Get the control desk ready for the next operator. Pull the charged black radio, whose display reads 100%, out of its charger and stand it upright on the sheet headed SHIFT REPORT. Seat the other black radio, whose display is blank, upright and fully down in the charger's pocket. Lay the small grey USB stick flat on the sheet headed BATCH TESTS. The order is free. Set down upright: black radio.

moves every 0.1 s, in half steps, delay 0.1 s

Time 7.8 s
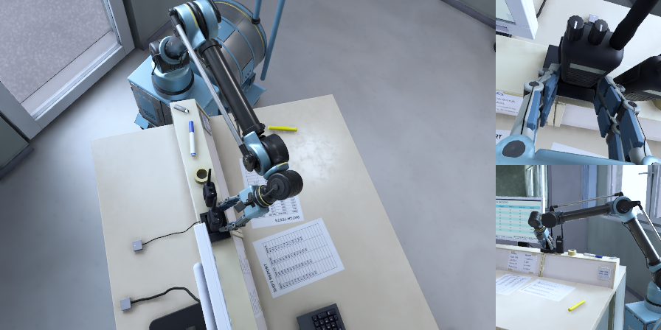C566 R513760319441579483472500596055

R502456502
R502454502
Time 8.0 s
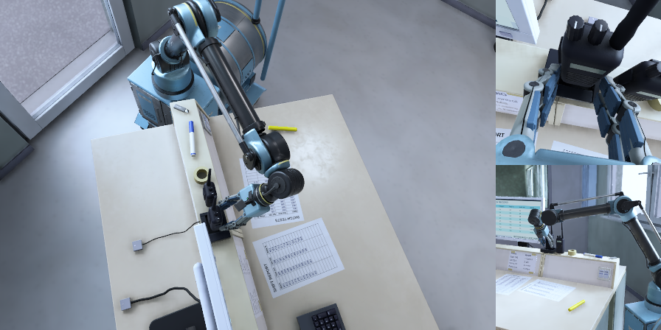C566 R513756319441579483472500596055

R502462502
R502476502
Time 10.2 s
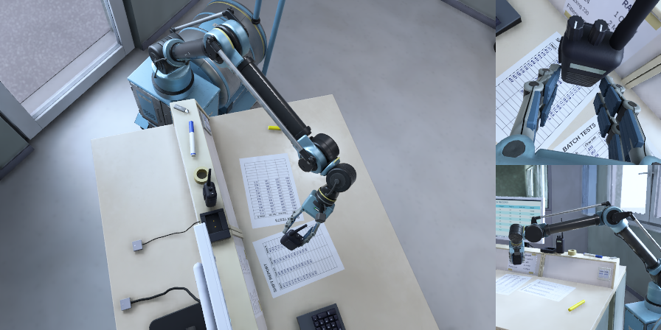C566 R580781309467578447415499553055

R566574486500474498500
R555578489500478498500
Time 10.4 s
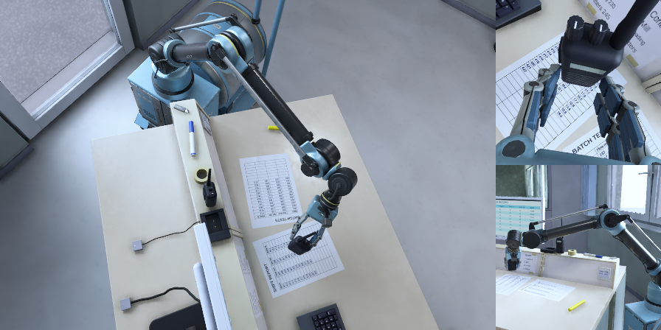C566 R587790308472578445411500545055

R535574491500486500500
R514562497498494500500
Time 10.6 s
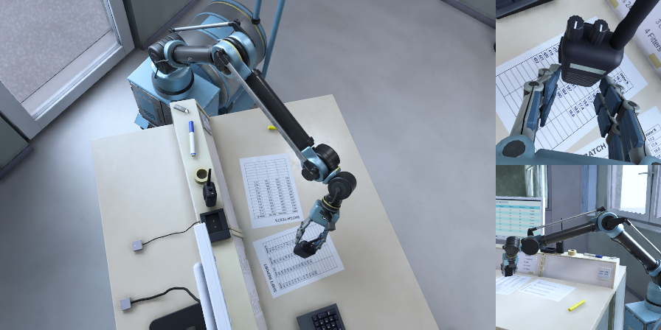C566 R590798307474578443409499541055

R502544502
R500530502
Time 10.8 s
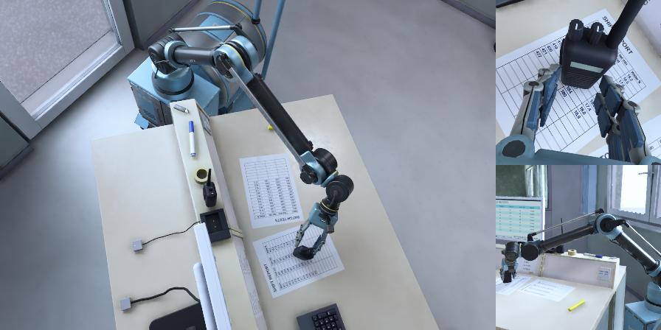C566 R590801307475578443409500540056

R502518502502500500500
hold
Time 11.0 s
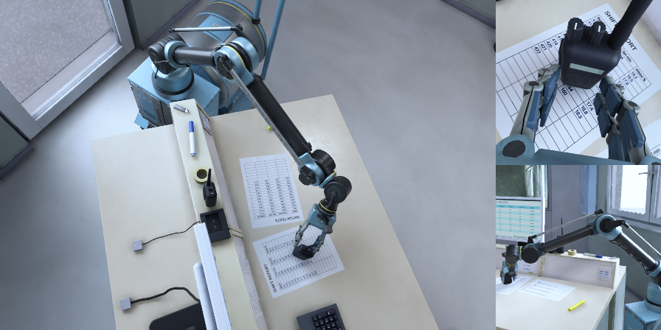C566 R590804307475578443409500540055

R500500500
hold
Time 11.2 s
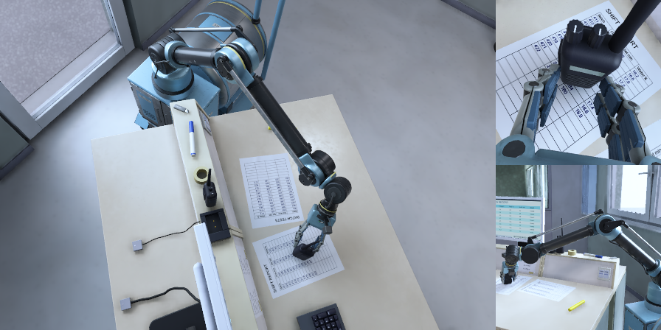C566 R590804307475578443409500540055

hold
R502500502500500500519
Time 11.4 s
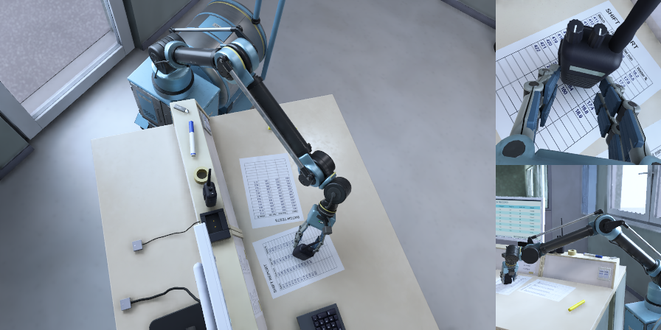C566 R590804307475578443409500540055

hold
hold
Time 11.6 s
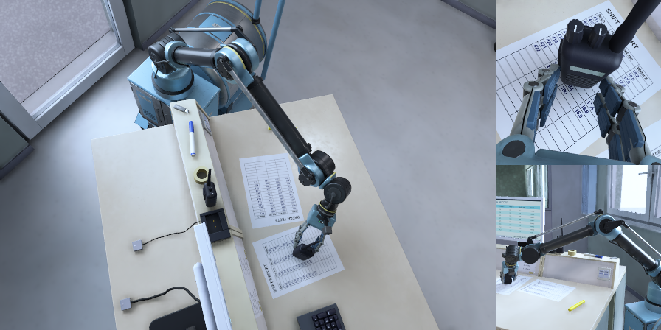C566 R590804307475578443409500540070

hold
R503490506
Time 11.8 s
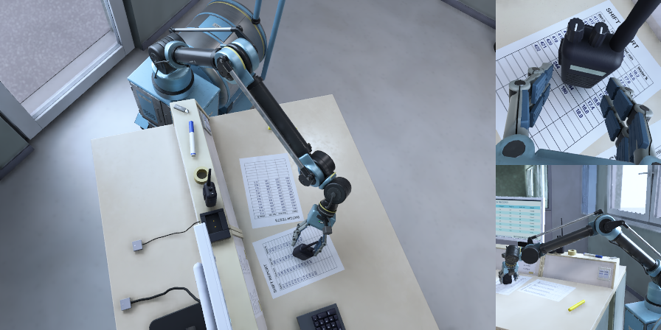C566 R590804307475578443409500540074

R507476517
R511460529
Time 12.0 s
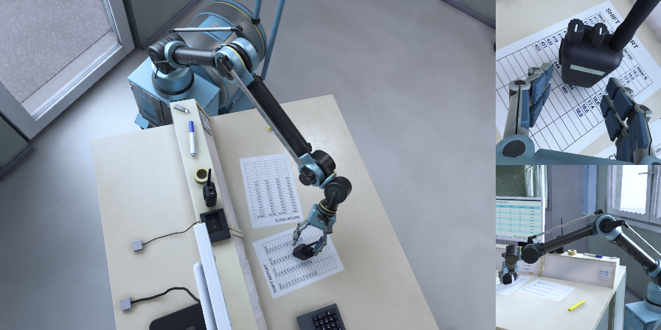C566 R591801309475578443409500540074

R517450538
R517452538
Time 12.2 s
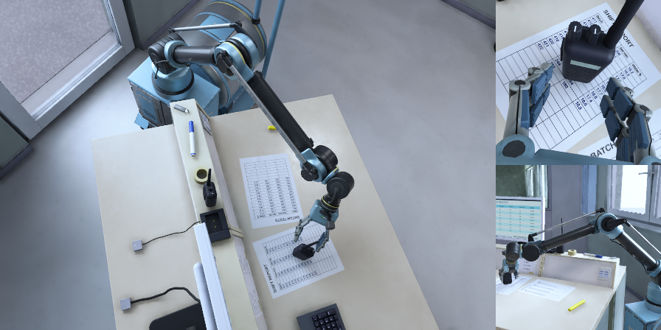C566 R593796313475578443408500540074

R511462529
R507476517
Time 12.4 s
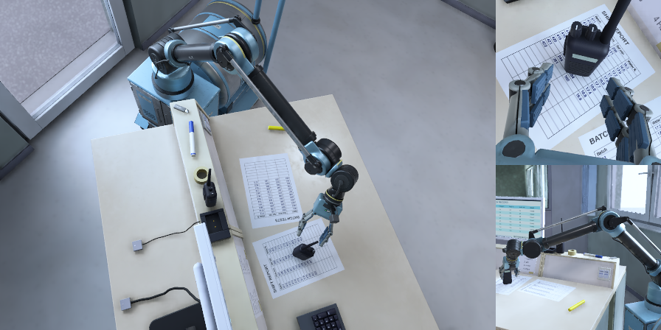C566 R593792316475578443409500540074

hold
R502496502
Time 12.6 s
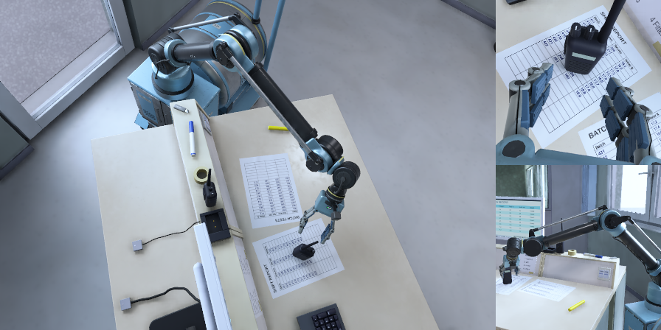C566 R594792316475578443409500540074

R502498502
hold
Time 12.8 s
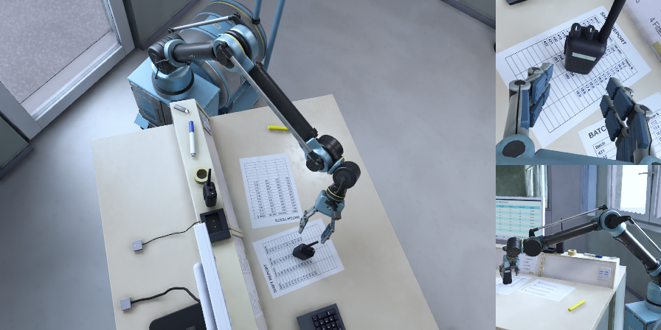C566 R594791316475578443409500540074

R493494509500498500488
R478486520500496500500
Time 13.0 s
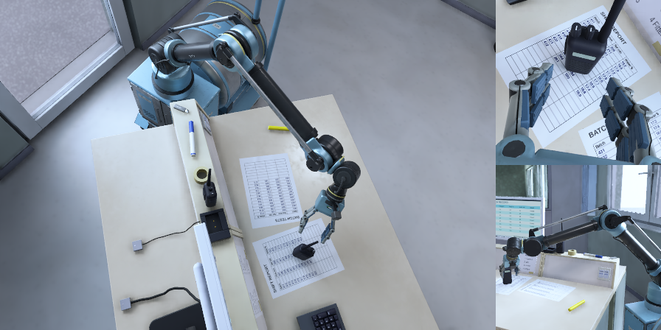C566 R592791317475578443408500539063

R459474537498494500500
R443464549498492500500
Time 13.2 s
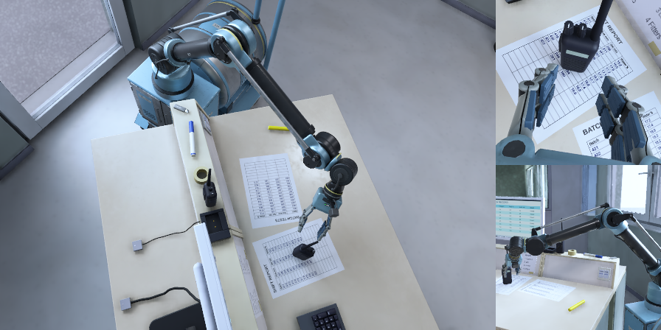C566 R587788321477578442407500537062

R433456558500488500500
R428454562500488500500
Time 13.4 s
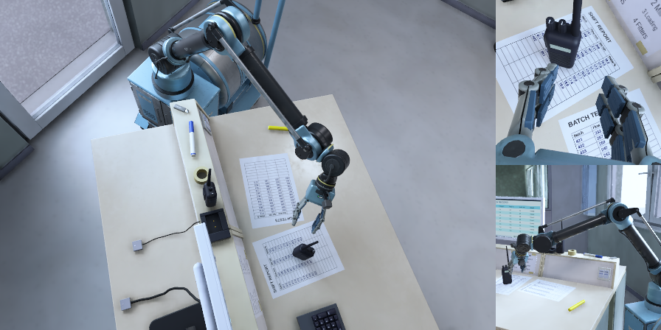C566 R582784326479578441406500534062

R426456562500488500500
R426456560500488502500
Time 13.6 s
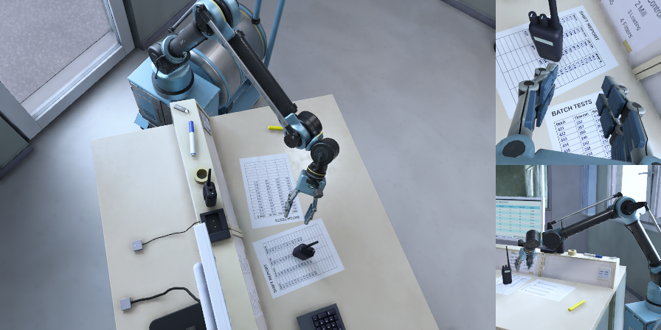C566 R572779334483578440404501528062

R425456558500488502500
R423456557500488500500
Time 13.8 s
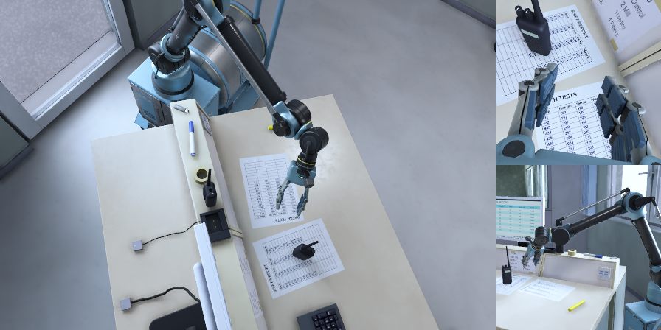C566 R566775339485578439403500525062

R421458553498486500500
R419458551498486502500
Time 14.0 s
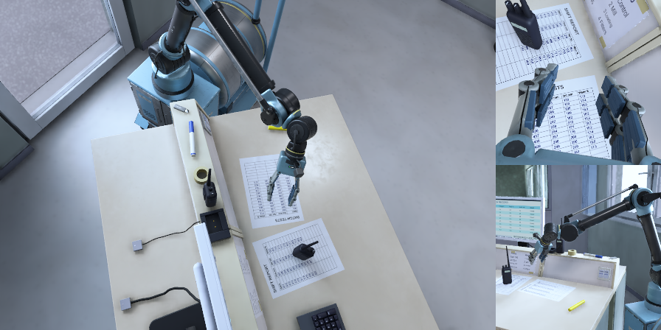C566 R557770345489577437402501519062

R417460549500486502500
R418460547500484500500
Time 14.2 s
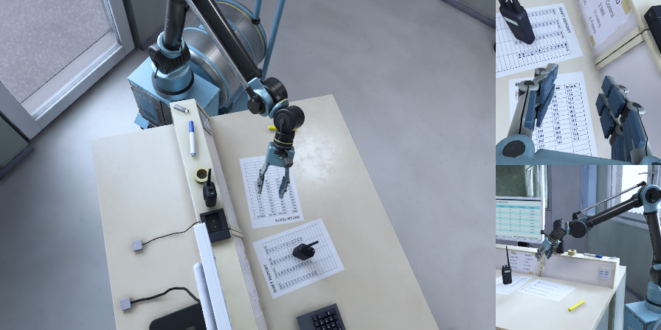C566 R548766350492577437401500514062

R414462543498484500500
R410464538498484500500
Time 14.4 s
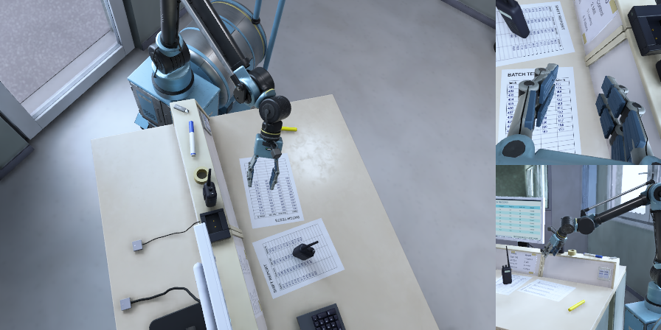C566 R538762355496577436400501507062

R409464532498482502500
R407466528498482502500
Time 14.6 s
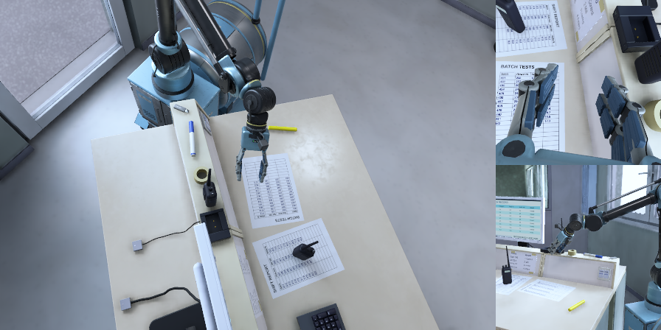C566 R528758358500576435400501500062

R404470522498480500500
R402474513498480500500
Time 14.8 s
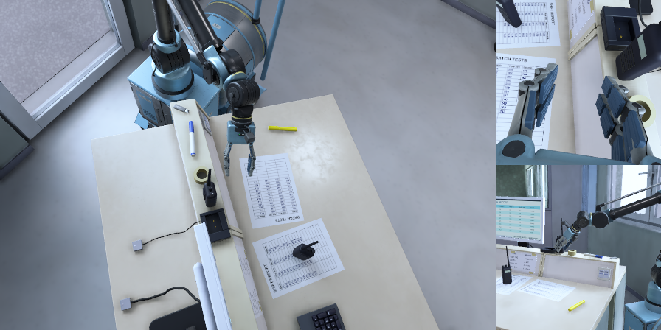C566 R515754361507576435400501490062

R403476504498480502500
R410482494498480502500
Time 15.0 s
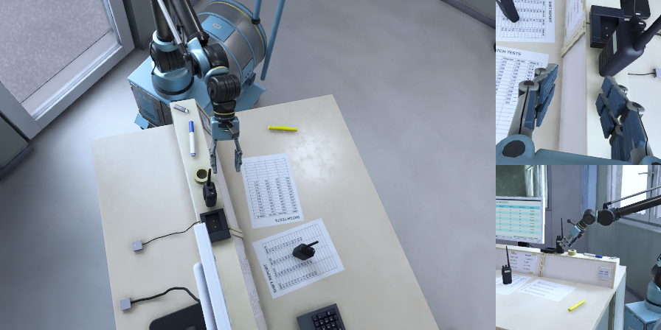C566 R507753361511576436401501485062

R424486491498482502500
R445490491498488502500
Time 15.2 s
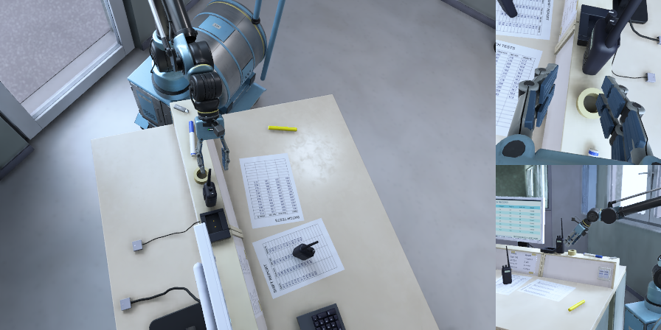C566 R497751360516575436403501476062

R468494495498494502500
hold
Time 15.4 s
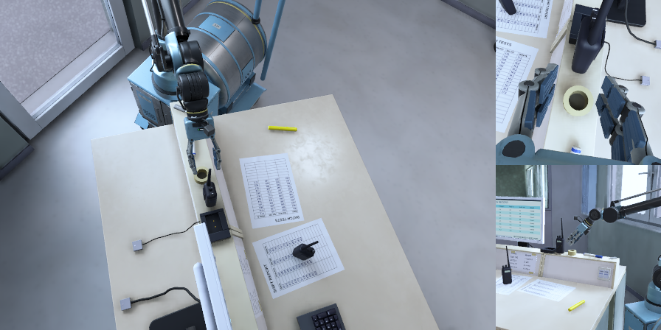C566 R494751359517575436403501474062

R500498502
hold
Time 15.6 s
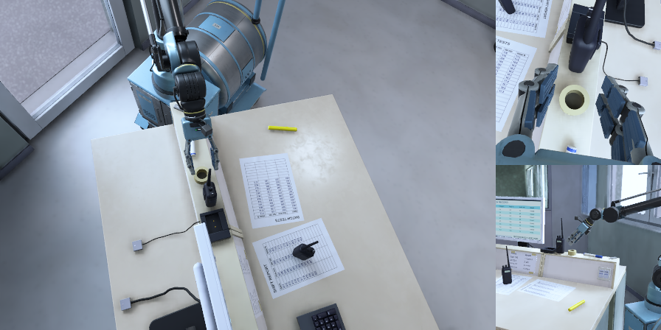C566 R494751359517575436403500475062

hold
R510504479
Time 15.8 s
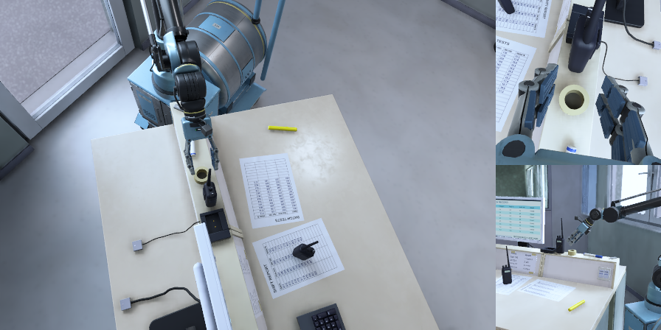C566 R494751359517575436403500475062

R518510453502500500500
R524516432
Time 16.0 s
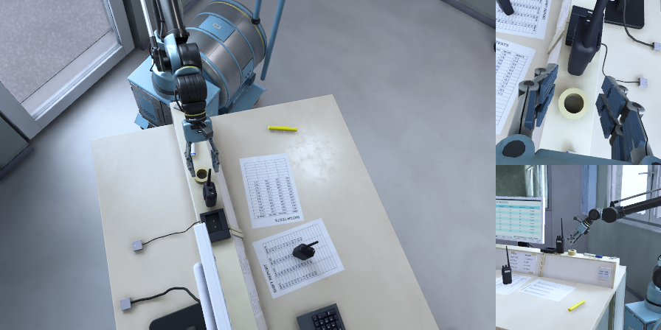C566 R495752354517575436403500475062

R523518426
R520514435
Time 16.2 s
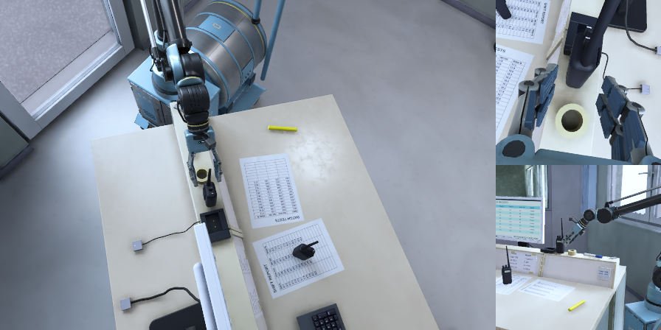C566 R498755344517576437403500475062

R514508455
R508504479
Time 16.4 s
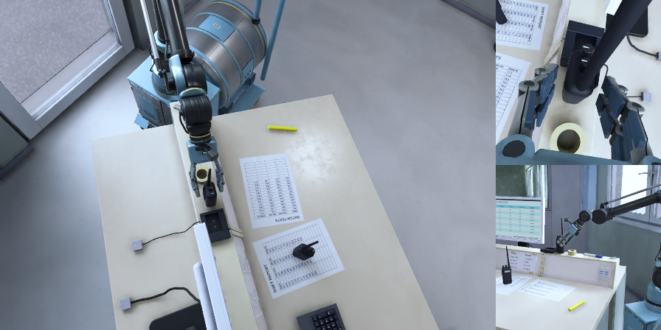C566 R499756339517576437403500475062

hold
hold
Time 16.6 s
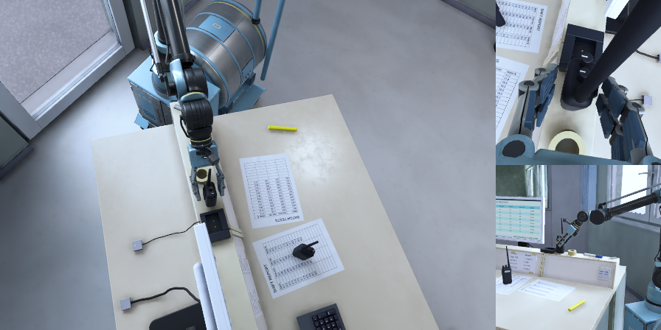C566 R499756339517576437403500475062

R502496502500500500465
hold
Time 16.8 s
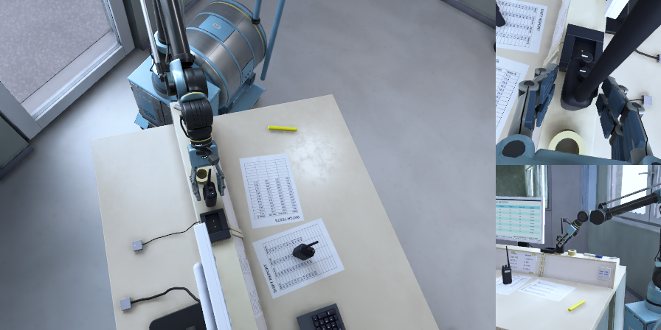C566 R499756339517576437403500475062

R502498502
hold
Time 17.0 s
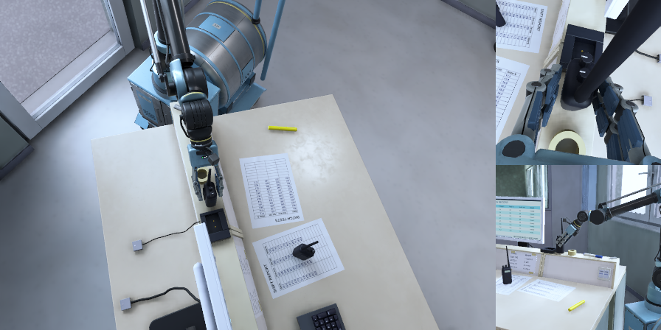C566 R499756339517576437403500475039

hold
hold
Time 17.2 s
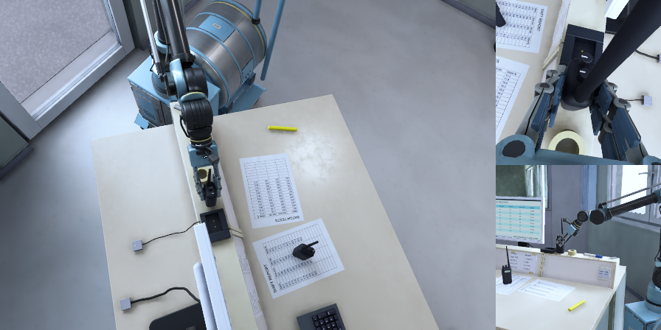C566 R499756339517576437403500475039

hold
hold
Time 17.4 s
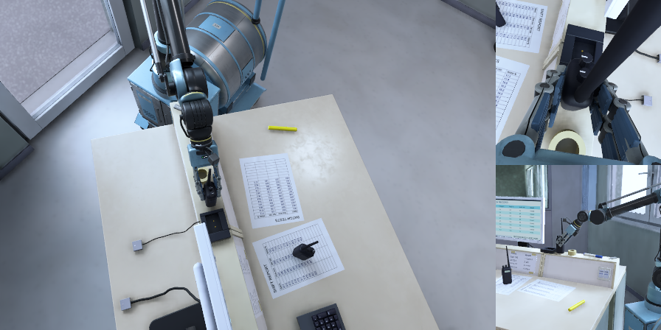C566 R499756339517576437403500475039

R502480502
R502460500
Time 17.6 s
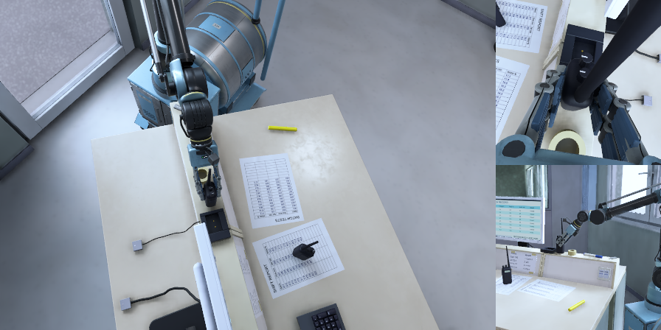C566 R499753339517576437403500475039

R505440492
R508430479498500500500
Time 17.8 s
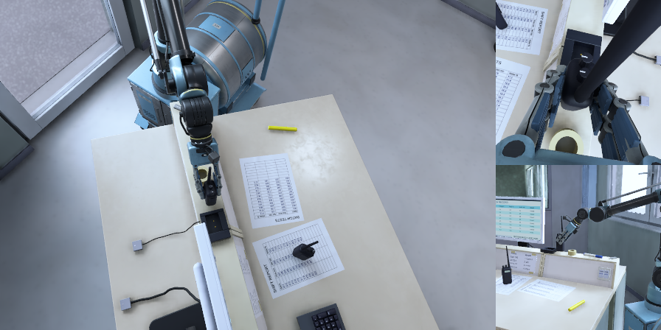C566 R499749338517576437403500475039

R512448453498498500500
R516476427498496500500
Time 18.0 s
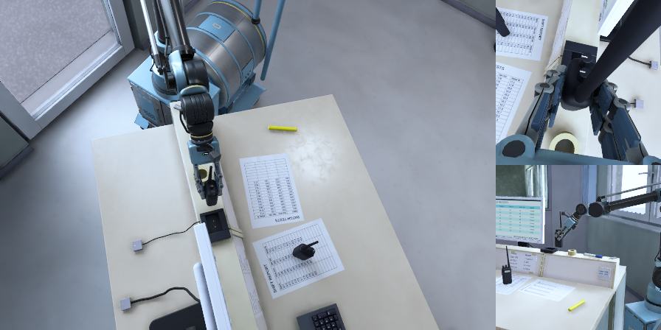C566 R500742334517576437403500474039

R519498419
R518506431498498500500
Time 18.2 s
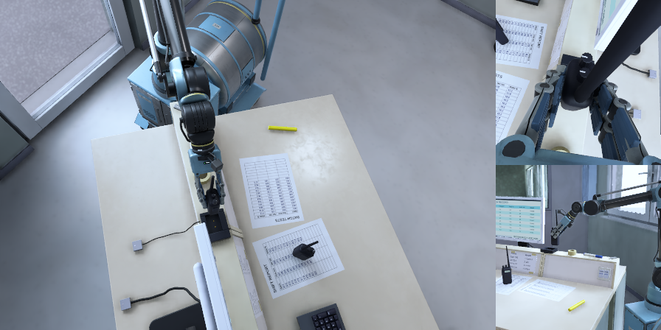C566 R502742325518576437404500473039

R512514457
R506520480
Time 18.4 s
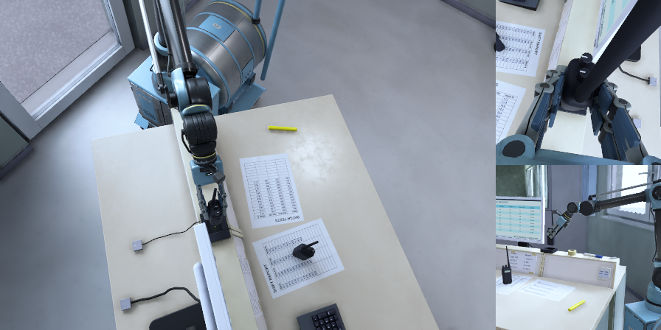C566 R504745318518575437404500472039

R504512496
R502502502
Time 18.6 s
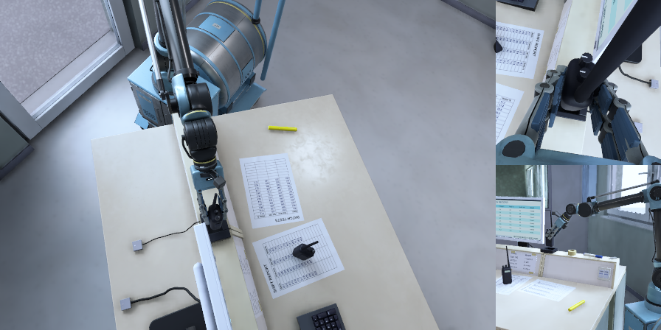C566 R504746318519575437404500472039

hold
hold
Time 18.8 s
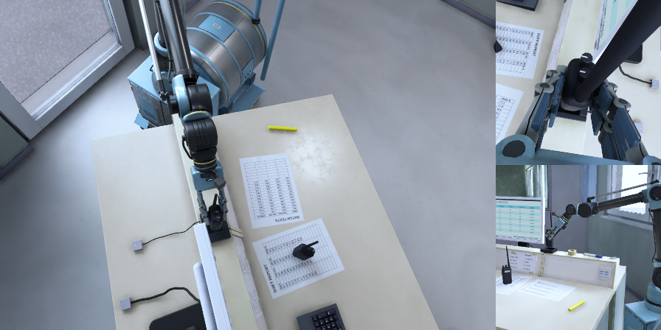C566 R504746318518575437404500472039

R502508502
R502518502
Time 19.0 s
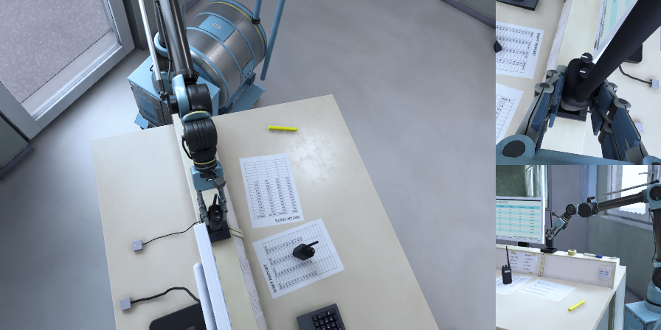C566 R504747318518575437404500472039

R502522502
R502520504
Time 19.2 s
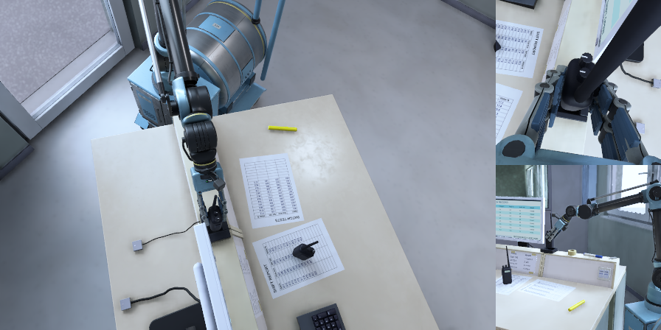C566 R504751318519575437404500472039

R502520502
R502518502
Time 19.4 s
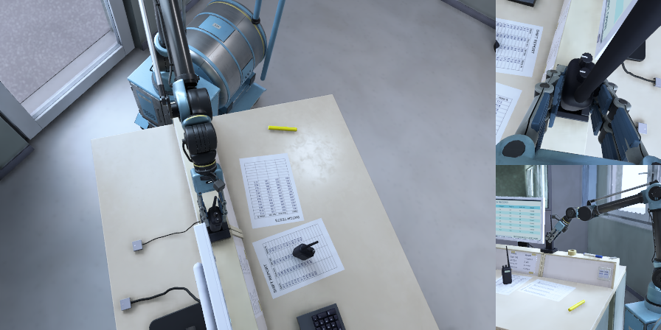C566 R504753318519575437404500472039

hold
R502500504
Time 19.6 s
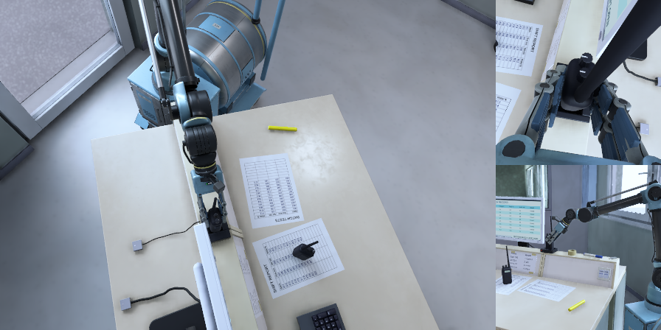C566 R504754318519575437404500472039

hold
hold
R502502502500500500521
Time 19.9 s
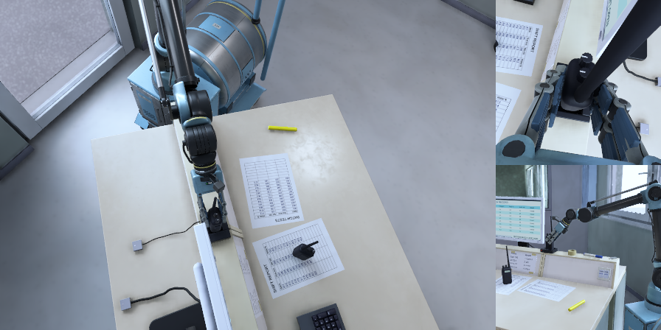C566 R504754318519575437404500472039

hold
hold
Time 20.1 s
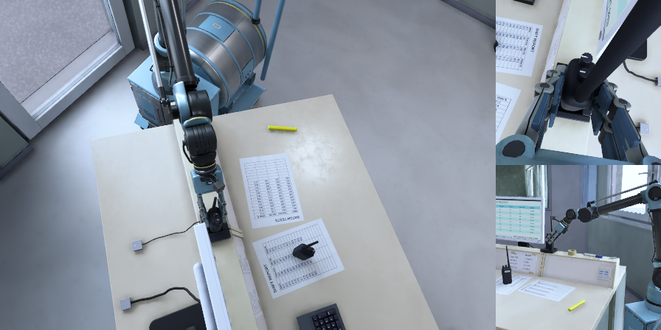C566 R504754318519575437404500472045

hold
R499496512
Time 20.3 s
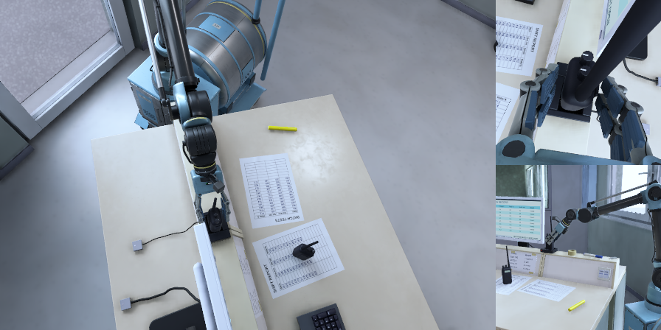C566 R504754318519575437404500472060

R493494530
R487494551
